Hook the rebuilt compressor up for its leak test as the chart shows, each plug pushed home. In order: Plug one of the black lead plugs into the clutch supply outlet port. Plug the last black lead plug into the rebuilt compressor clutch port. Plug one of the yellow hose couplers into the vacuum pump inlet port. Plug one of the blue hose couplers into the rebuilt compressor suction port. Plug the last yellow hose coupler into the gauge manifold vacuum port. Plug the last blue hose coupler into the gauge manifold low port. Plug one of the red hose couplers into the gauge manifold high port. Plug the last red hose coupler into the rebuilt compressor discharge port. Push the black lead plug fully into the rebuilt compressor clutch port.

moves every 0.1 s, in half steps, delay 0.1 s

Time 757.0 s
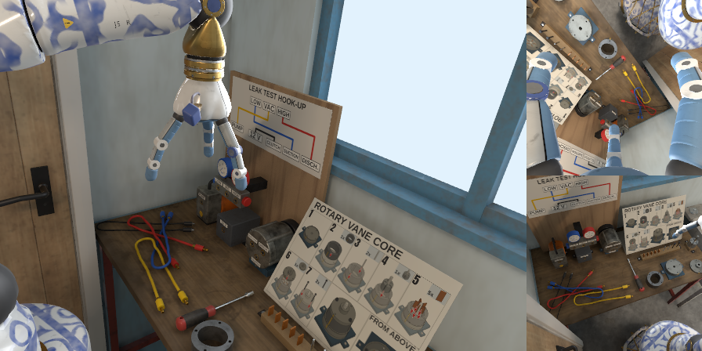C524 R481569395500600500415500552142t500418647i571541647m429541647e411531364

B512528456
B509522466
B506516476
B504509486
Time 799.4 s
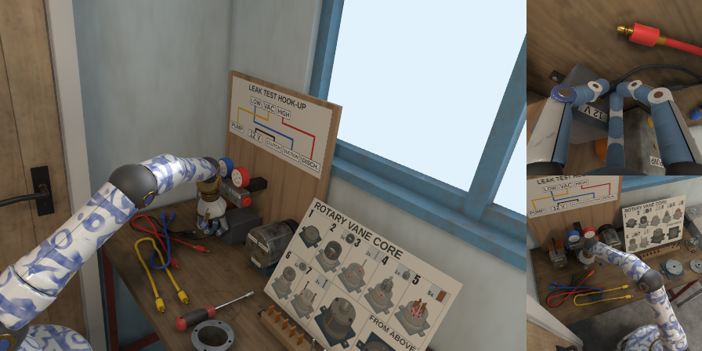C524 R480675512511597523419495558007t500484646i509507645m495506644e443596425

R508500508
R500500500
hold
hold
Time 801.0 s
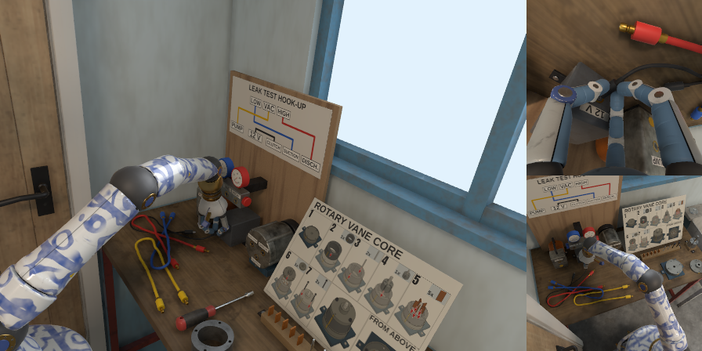C524 R480675513510597523419495558008t500485646i509508645m496507644e444598425

R502500500
R498500498
R496500496
R496500496
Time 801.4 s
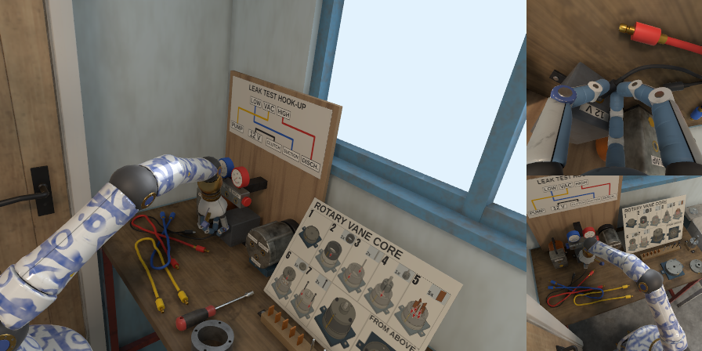C524 R480675513510597523419495558007t500485646i509507644m495507644e443597425

Rt500509496i495491495m505493496
Rt500503499i495500499m504498498
Rt500504498i494500498m506497497
Rt500499503i502504504m498502504
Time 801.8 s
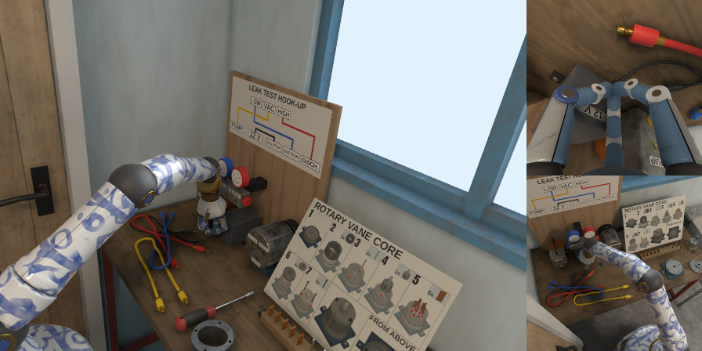C524 R480675512511597523419495558000t500490644i508501642m495502643e443596424

Rt500499503i501503504m498501504
Rt500501502i500501503m500500503
Rt500504501i497499501m503498501
Rt500505500i495498500
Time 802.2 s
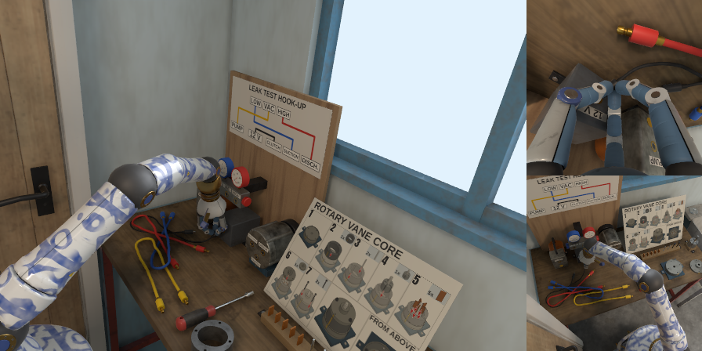C524 R479675512511597523419495558003t500490647i509505647m494504647e443596424

Rt500505499i495497499
Rt500505497i493496496m506496496
Rt500505497
hold
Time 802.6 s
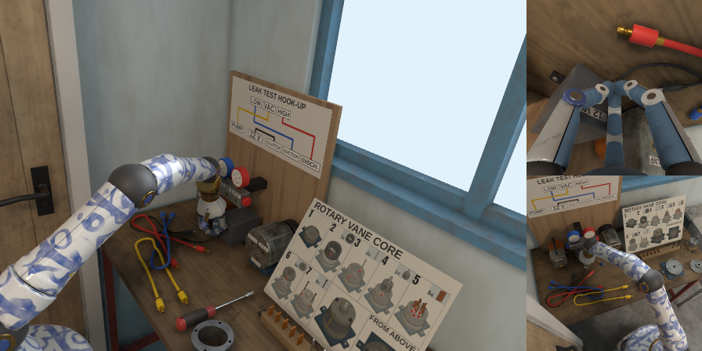C524 R479675512511597523419495558000t500492647i507504648m495504648e443596424

Rt500505498i494497497
Rt500504498i495498497m505497497
R500498500t500496499i502502499m497501499
R500496500t500487500i510506500m488506500
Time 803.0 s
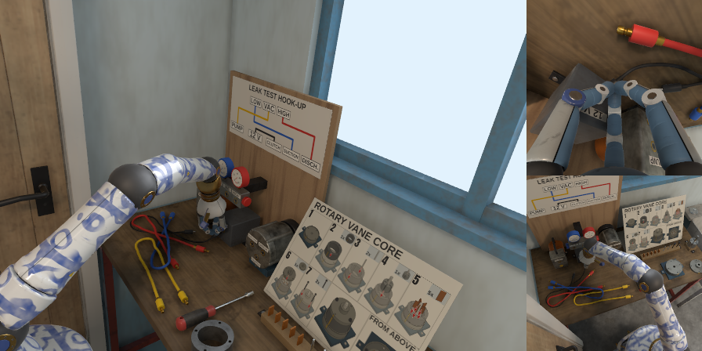C524 R479675512511597523419495558000t500492647i507504647m495504647e443596424

Rt500484500i513508500m485508500
Rm487507500
Rm493504500
Rm496502500
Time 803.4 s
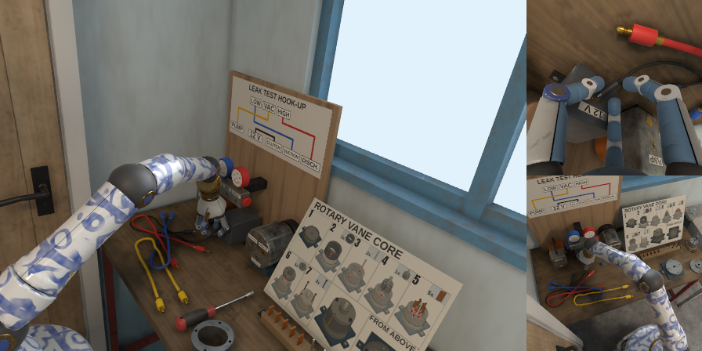C524 R479675512511597523419495558028t500476647i519511647m482511646e443596424

Rm496502501
Rm495501501
Rm495501501
Rm495501501
Rm494501501
hold
R500500502502502498500t500502499i498499499m499499500
R498502504506508494500t500506498i493496497m505496498
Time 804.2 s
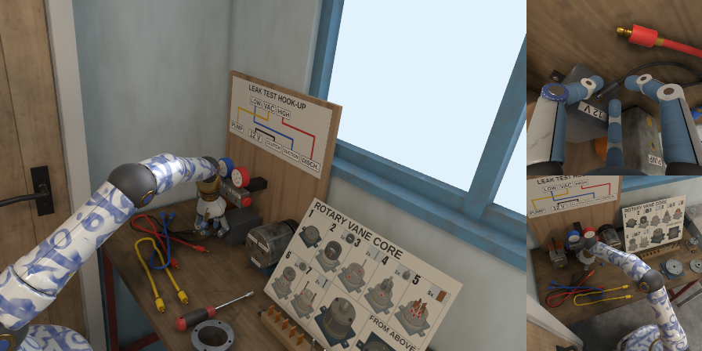C524 R479675512511597524419495558032t500476647i521512647m481512646e443596424

R496504506509514487500t500510496i488493494m511493495
R494506504513518481500t500511495i486492493m513491493
R492506504517520477500t500497502i505503503m495502502
R492506504517522475500m491505505
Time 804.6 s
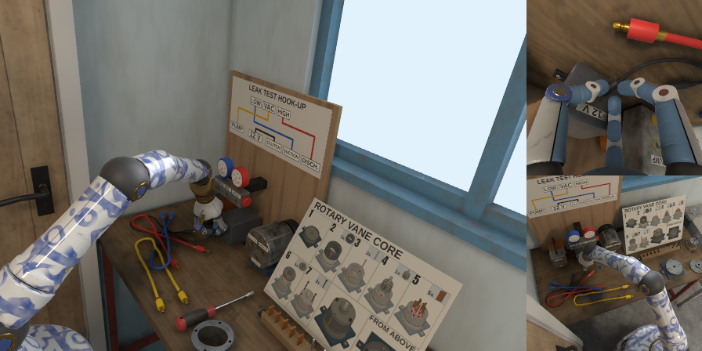C524 R479676513522593528424498565009t500485643i510506641m490506642e438591424

R490506505516522473500
R490506505514524471500t500497501
R492506504512524471500
R494508504512522471500
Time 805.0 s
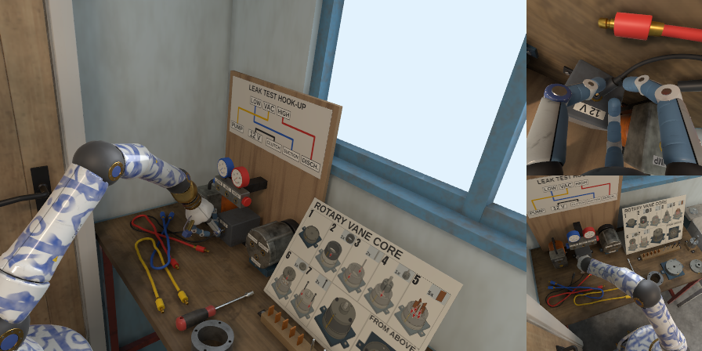C524 R478677514544583534436503577027t500479646i519511647m482511647e424586427

R496508504510520473500
R496508504507516478500
R500508504505512484500
R504512502
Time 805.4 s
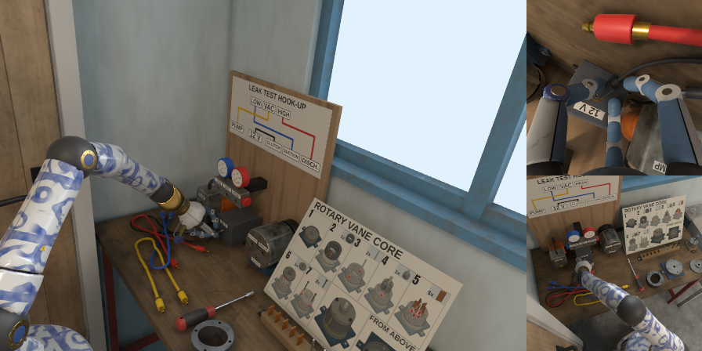C524 R478678515561572533447506585028t500478647i519511647m481511647e407589435

R506510500
R504506500
hold
R502500500m499500500
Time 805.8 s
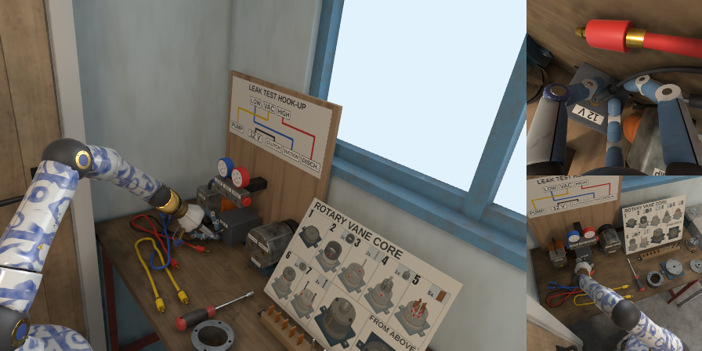C524 R479680515566568532451508587028t500478647i519511647m482511647e404591438

hold
Rt500505500i495497500m504497500
R500498500
Rt500505500i495497500m504497500
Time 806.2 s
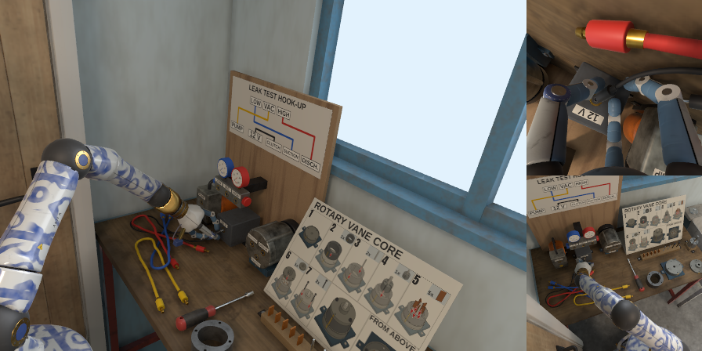C524 R479680515566568532451508587026t500479647i518511647m483510647e404591438

Rt500500499i495497500m505497500
Rt500499500i495497500
Ri495497500m505497500
Ri495497499m500500499
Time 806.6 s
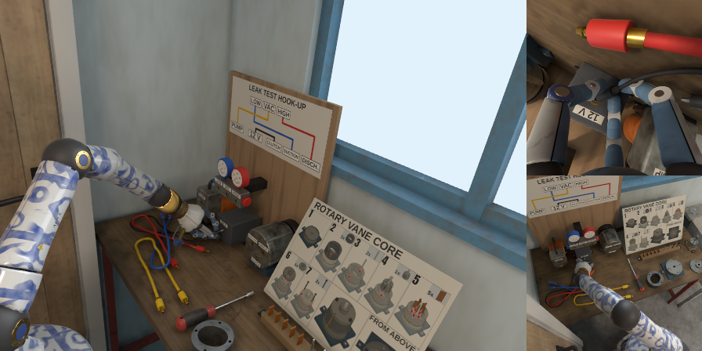C524 R479680515566568532451508587016t500481647i512507647m487507647e404591438

Ri495497499
Rt500503499i497498499m503498499
Rt500508497i492495495m510494496
Rt500509496i491494494m511494495
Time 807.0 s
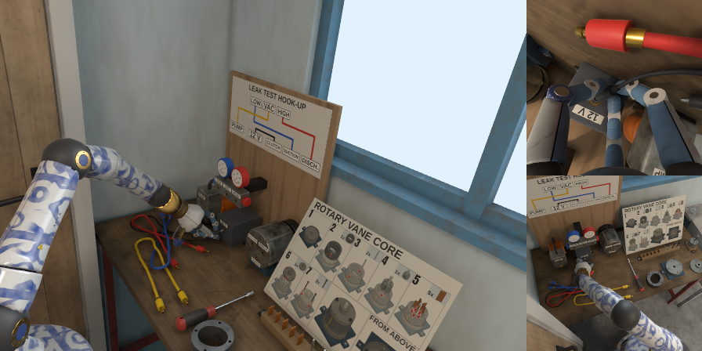C524 R479680516566568532451508587013t500480647i509505647m488507646e404591438

Rt500509496i489494493m511493494
Rt500510495i490493493
hold
R500498498t500514493i485490490m513490491
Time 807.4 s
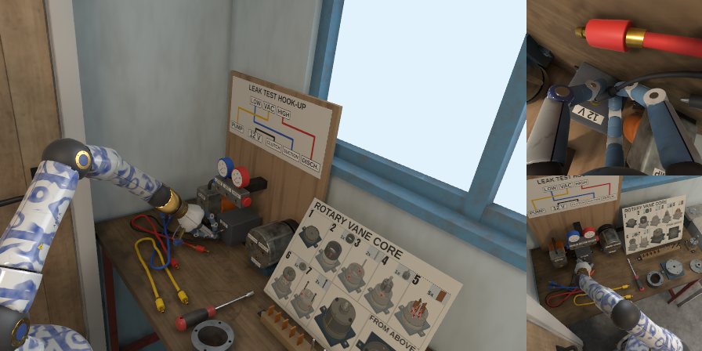C524 R479680515566568532451508587008t500482646i507505646m493506646e404591438

R500498496498496504500t500518491i481488486m517487487
R500496494497490510500i481487486
R498494492493486514500t500519490i481487485m517486486
R498494492491482519500t500513493i478490484m522490484
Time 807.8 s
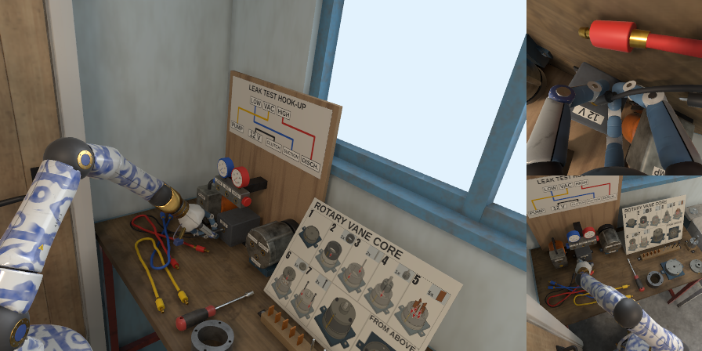C524 R479679515563571533448507585000t500489643i505500644m494501644e407589436

R500492492491478523500t500515491i476489481m524489481
R504492494493480520500t500497504i500503503m500503503
Rt500497504i499503503m501503503
R500498500498496504500t500500503i498502502m502502502
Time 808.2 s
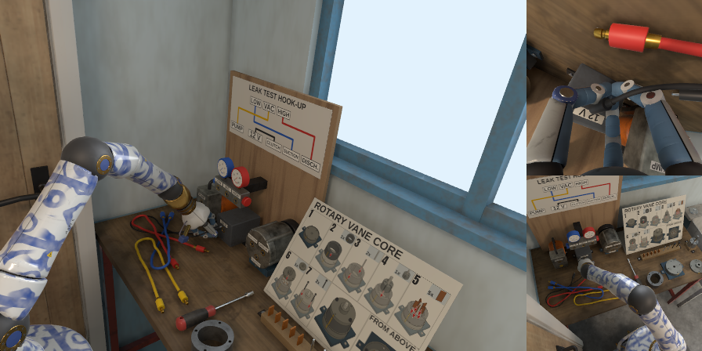C524 R478679513548581535436504577000t500489644i505500645m494501645e421585428

Rt500504500i495499500m505499500
Rt500506500i494498499m506497499
Rt500506500m507497499
Rt500506499
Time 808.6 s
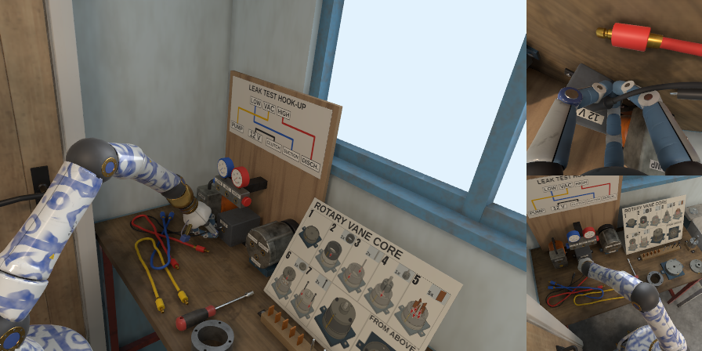C524 R478678513546582535434504575000t500490647i506502648m493503648e423585427

Rt500508499
Rt500508498
Rt500506497i491495495m510494495
Rt500515491i479487486m521487485
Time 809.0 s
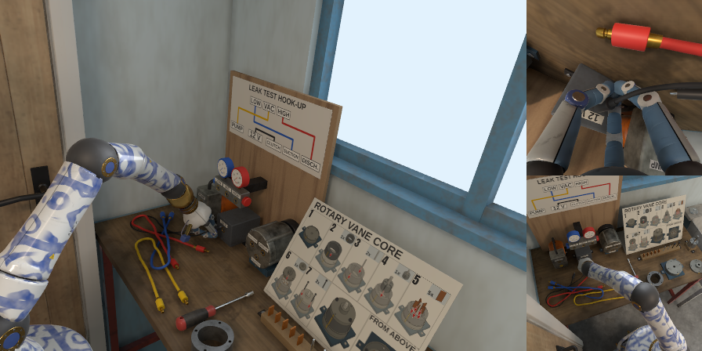C524 R478678513545582536434504575000t500493649i506504649m494504650e423585427

Rt500523485i469482476m531481475
R502502498496496504500t500526483i466481471m534480470
R504504494494492506500t500520488i473485480m527484479
R506506492493488510500t500514493i480489487m519489487
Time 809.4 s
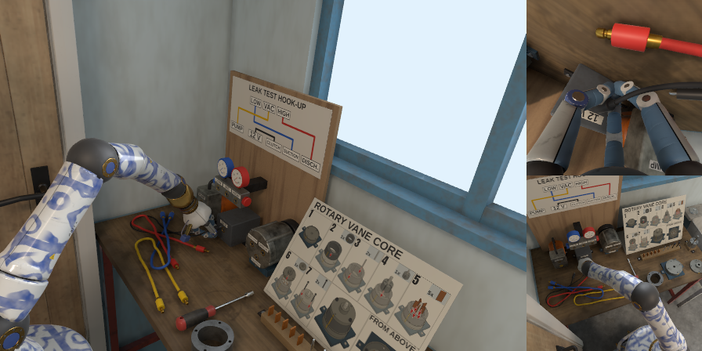C524 R478679513544583535434504575000t500494648i505503649m495503649e424585427

R504506494491486511500
R506506494493488510500t500516491i478488485m522487485
R504506496494490508500t500514492i480489487m520488487
Rt500515492i479488486m520488486
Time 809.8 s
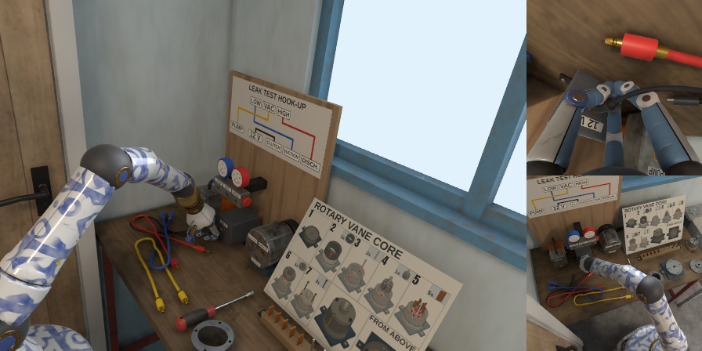C524 R479681512535587533427503568000t500494648i506503649m495503649e431587424

Rt500514492i480488486
hold
hold
R502500500
R502500502
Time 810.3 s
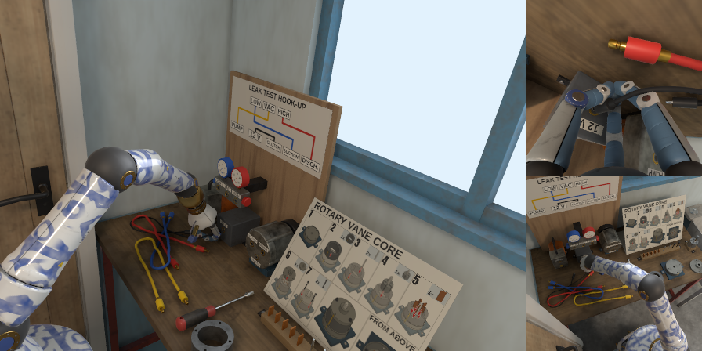C524 R479681511533588533426503567000t500494648i506503649m495503649e433588424

R504500504
R506500504
R506500504
R506500504
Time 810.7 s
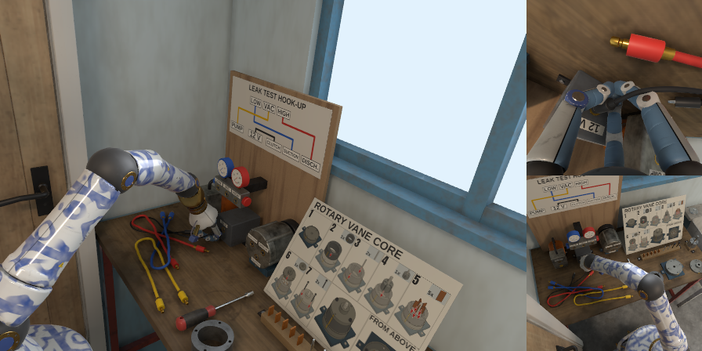C524 R480681512533588533426503567000t500494648i506503649m495503649e434588424

R506500504
R506500504
R504498504
R504498504
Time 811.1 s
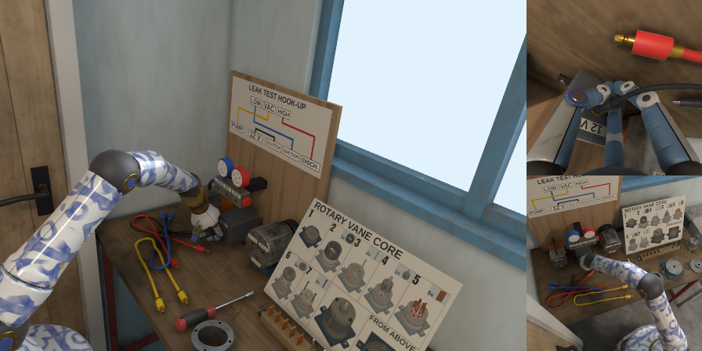C524 R481681513533589533426503567000t500494648i506503649m495503649e435589425

hold
hold
hold
R500500500502502498500t500512493i482490488m517490488
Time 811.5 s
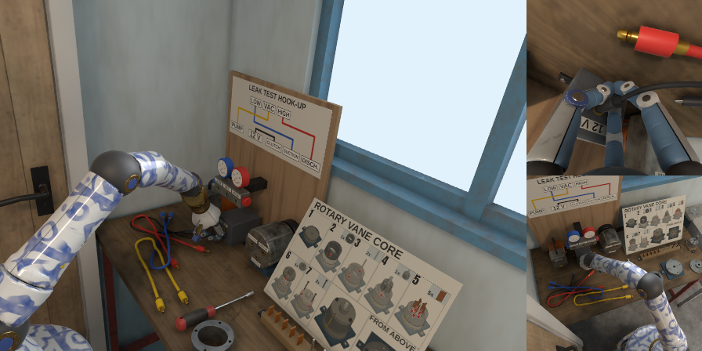C524 R482681513533588533426503567000t500494648i506503649m495503649e435590425

R500500500504506496500t500501496i495497493m505497493
R498500500504510492500t500489499i508505497m491505497
R498500500505512490500t500485499i513508498m487507498
R496500500507514486500m488507500
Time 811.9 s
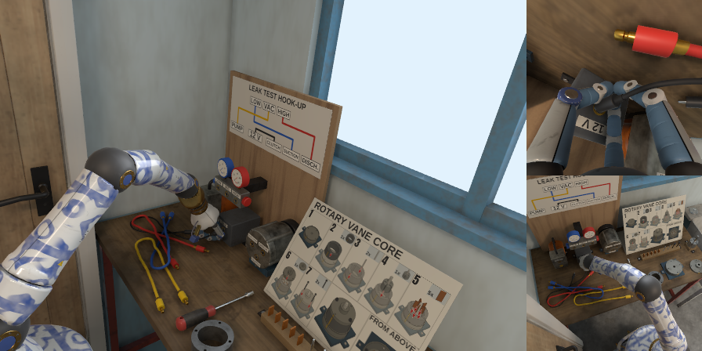C524 R482681513538586534429504571006t500487646i509505646m491505646e432589426

R494498502507516486500t500494500m489505501
R492494506509518483500m489504502
R494494506509518483500m489504502
R492492506509518483500m489504503
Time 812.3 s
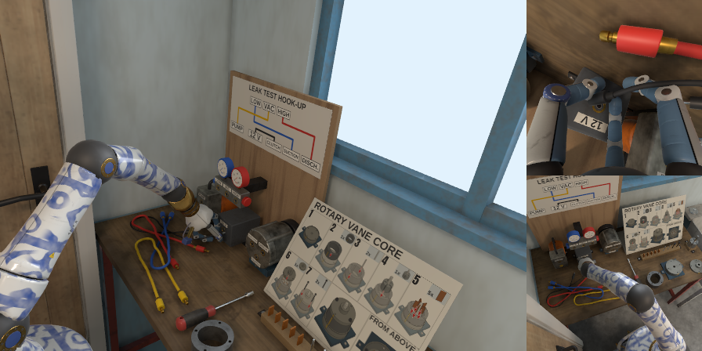C524 R481681514550580534437506578024t500478646i518511646m487509645e421587430

R492492504507518484500m489503503
R494494504507516486500m489503503
R496496504505512488500
R500496504m492502502
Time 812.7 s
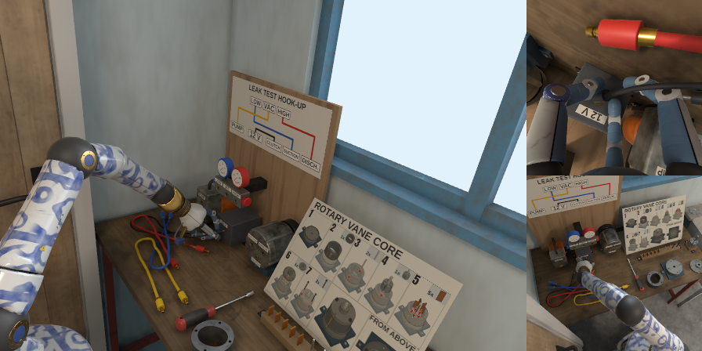C524 R479679514562572532448507585028t500478646i519511647m481511646e409589435

hold
R504500500500502500500
hold
R502500502
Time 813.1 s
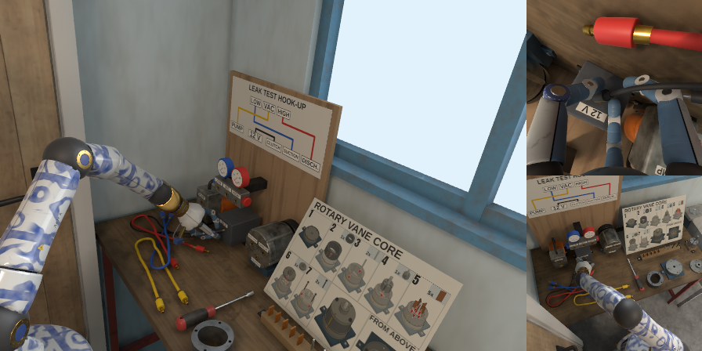C524 R479678515565569531450508586029t500478646i519511647m480512647e406590437

Rm494501502
hold
hold
Rm495501501
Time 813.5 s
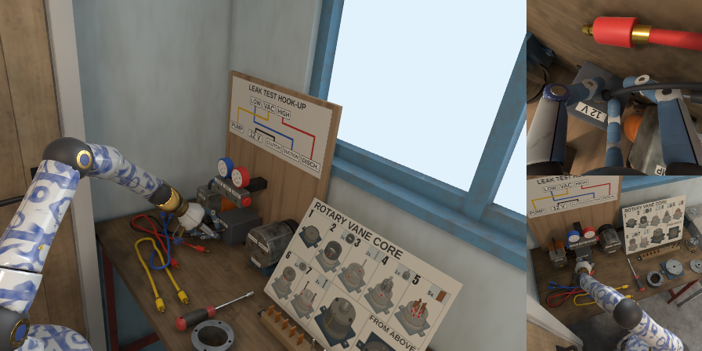C524 R479678515565569531451508587029t500478646i519511647m480511647e406590437

hold
R504498500t500503500i497498500m501499500
R506496498498502506500t500503499i496498498m504498498
R508494496495502512500t500510496i487492493m514492493
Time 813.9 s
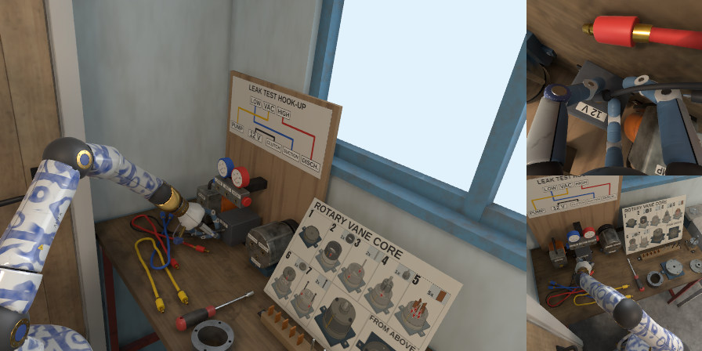C524 R479678515565570531451508587026t500479646i517510647m481511647e406590437

R508490496493502518500t500518491i478487486m523486486
R506488496491500523500t500520489i476486484m525486483
R504488496491500523500t500511494i487493492m514492491
R504490498493500522500t500508497i489495495m512495494
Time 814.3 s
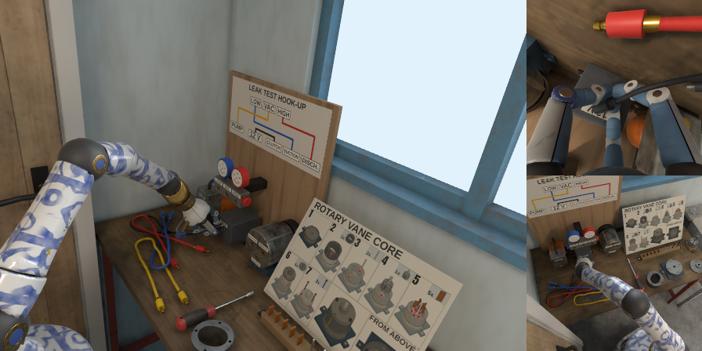C524 R480677514557578527451506587000t500491641i505501639m494502640e415588433

R502490500493500520500t500506498i491496496m510496496
R502492500495500516500t500505499i493497497m507497497
R502496500496500508500t500491504i510508506m490507505
hold
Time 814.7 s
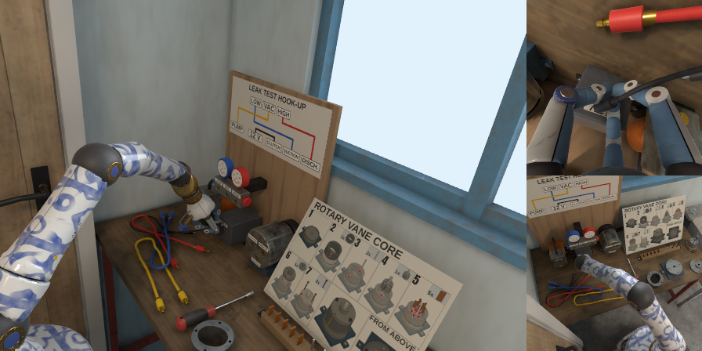C524 R480675513544587522450503587000t500490643i506502641m494502642e424589431

Ri510507505m492506504
Ri504502502m494504503
Rm493504503
R500500500m492504503
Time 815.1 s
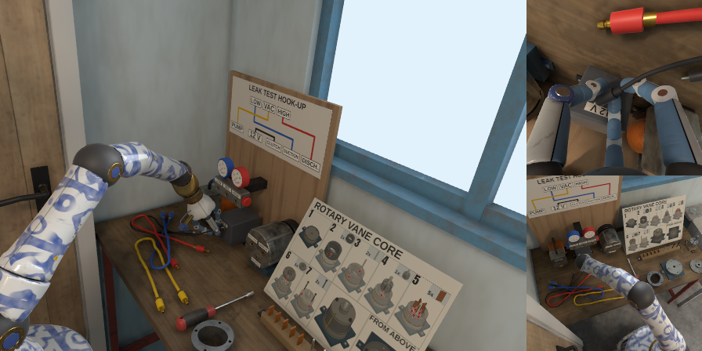C524 R480675513544587522450503587016t500482646i516509647m489506645e424589430

Rm491505503
Rm491505503
Rm491505503
hold
R498500502t500501500i499499499m495502502
R490500501t500505498i492495496m503498498
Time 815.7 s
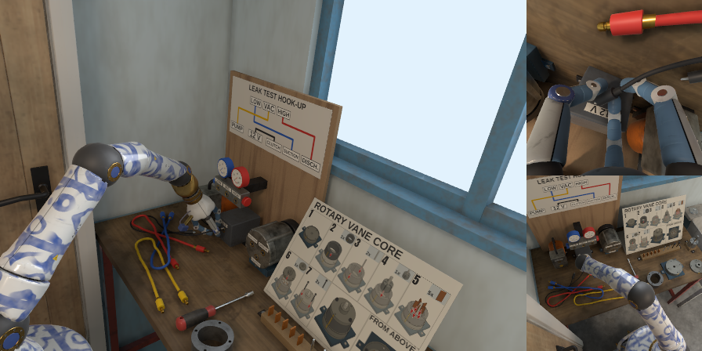C524 R480675513544587522450503587018t500482647i516509647m488508645e424589430

R482500499500502502500t500513494i483490490m514492492
R480502499498504504500t500519490i476486484m524486484
R480504501496506508500t500513493i484491489m517490489
R482506503495510512500t500504498i493497497m507497497
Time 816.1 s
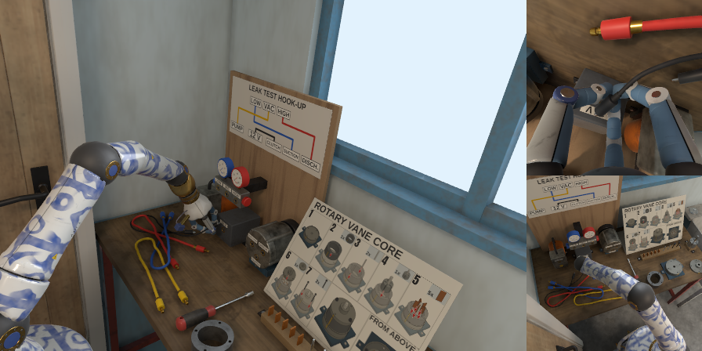C524 R477675513543588521451503587000t500491643i505502641m494502642e423588430

R484506503495512516500t500502500i496499499m504499499
R486506505495514518500t500501500i497500499m503499499
R486508505495516520500t500501500i498500500m502500499
R484510507495518522500t500500501i499501501m501501501
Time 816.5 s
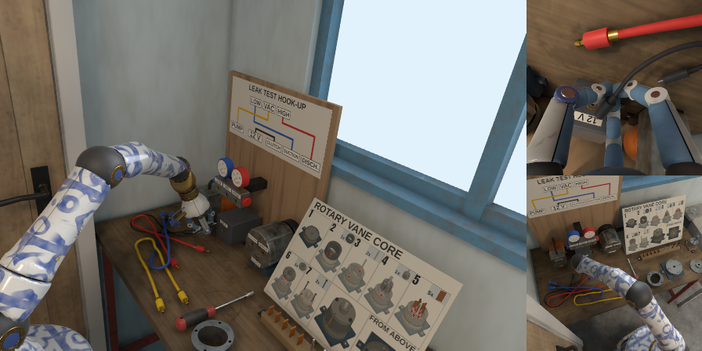C524 R473677513535593515459501591000t500490644i506502642m493503643e425592433

R484510507495518522500t500499501i501501501m500501501
R488510507497516522500t500495502i507505503m494504503
R490512507499514520500
R494508502499510512500
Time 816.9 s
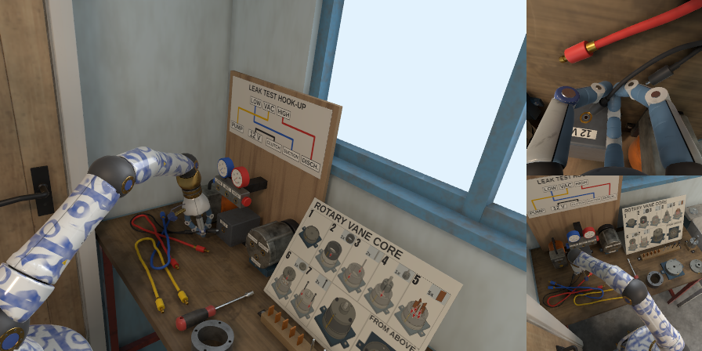C524 R469679515520598508471498596004t500488645i508504644m492505645e429598436

R498504500
hold
hold
R500498500
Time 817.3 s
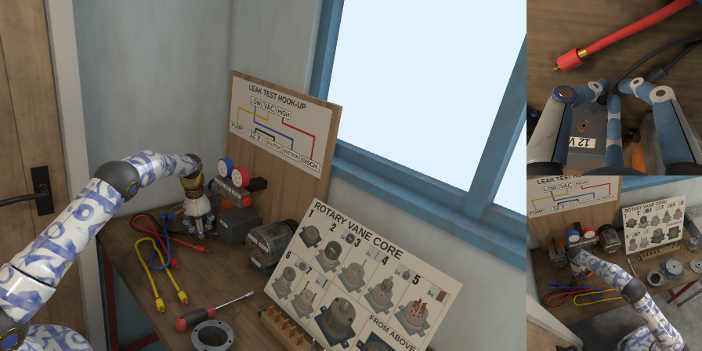C524 R468681515516599507476497597014t500485646i513507646m487507646e430601437

hold
Rt500503500i498499500m502499500
R500502500t500505500i497498500m504498500
R500504500t500505500i496498500
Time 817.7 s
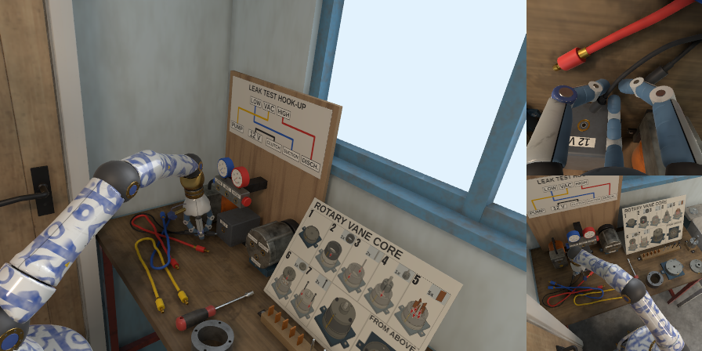C524 R468680515516599507476497597013t500485647i513507646m487507646e430601437

Rt500505500i496498500m504498500
R500498498t500505500i496498500m504498500
R499492490500504500500t500505500i496498500m504497500
R499488484500512500500t500506500i496498500m504497500
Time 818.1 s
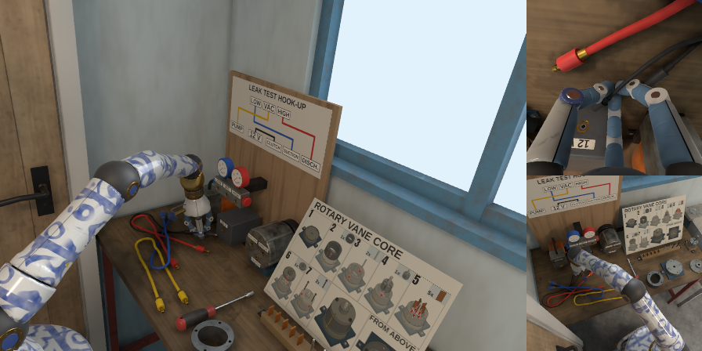C524 R468681515516599507476497597003t500491647i508505646m492505647e430601437

R497486480498522500500t500506499i496497500m505496499
R495488478498530502500t500502499i495496500m506496499
R495488476498538502500i494496499m507495498
R495490474498544502500t500505498i496497497m504496497
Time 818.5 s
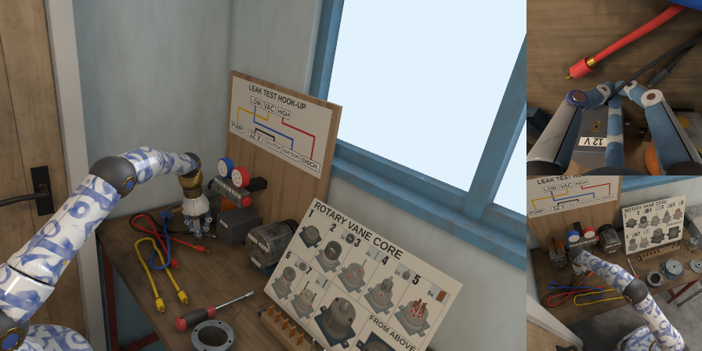C524 R467679511516599504490497600000t500493648i507505648m493505649e429597435

R493492476498546502500t500509496i492495494m508494494
R495494476498546500500t500512494i488493492m512492491
R493496478498544502500t500513494i487492492m514490491
R491498479498544502500t500512494i487492491
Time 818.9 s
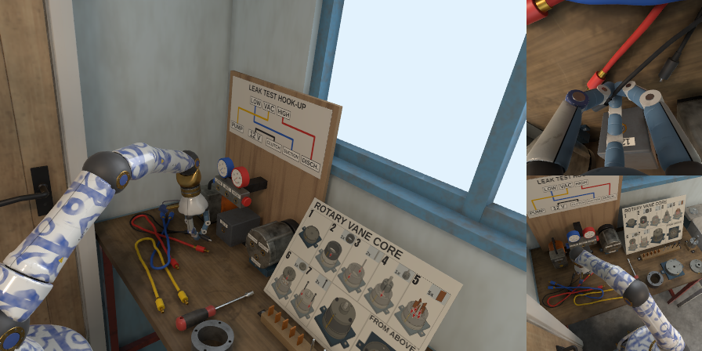C524 R466677506516599499520498598000t500494648i506504648m495505648e426595434

R493498476498546502500
R491500477498546502500
R491504477498542502500
R491508477498540502500
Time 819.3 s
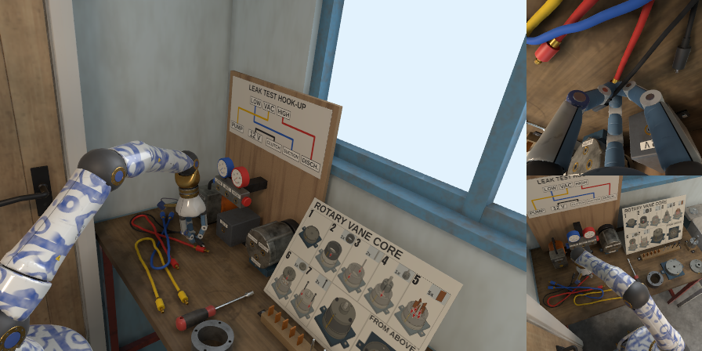C524 R464677501513599493552499585000t500495648i506504648m495505648e424593434

R491510479500534502500
R491512480500524502500
R491516482500512500500
R493516484
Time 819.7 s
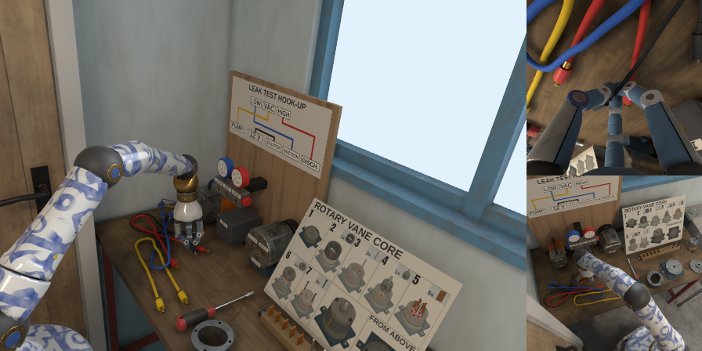C524 R462679496509599490574500567000t500495648i506504648m495505648e423591433

R495510490
hold
hold
hold
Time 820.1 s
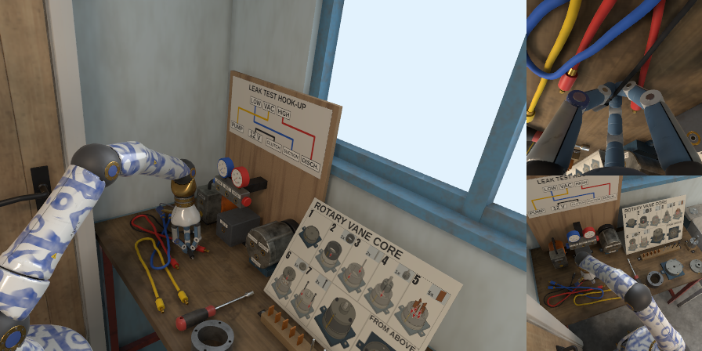C524 R461681494509599490575500566000t500495648i506504648m495505648e422590432

R502504500t500508495i490493493m510492492
R504510500t500496498i501500497m499499496
R504512500t500484499i512506499m488505498
R504508498t500482500i514508500m485507500
R506502496t500486500
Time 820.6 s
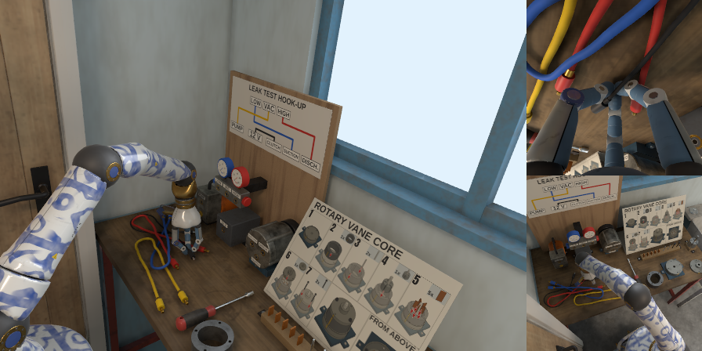C524 R461683494509599490575500566005t500489646i509505646m492505645e423591433

R506500494t500494500
R508498494i504502500
R510498491i503502500
R511496489i501501500
